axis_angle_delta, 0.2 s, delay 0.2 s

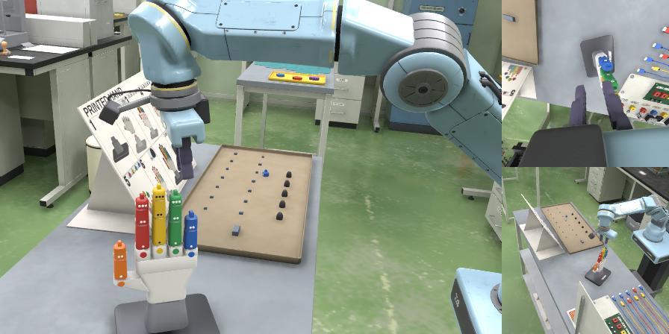R 663 144 1164, -10 -6 -99, -48 88 0, 23. Base. Camera 457 792 1430, 15 -92 -37, -98 -19 7

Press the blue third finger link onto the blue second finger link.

position: -0.7 -10.9 -3.3; rotation: 0.28 -0.64 0.72 2.6
base: 0.0 0.0 0.0
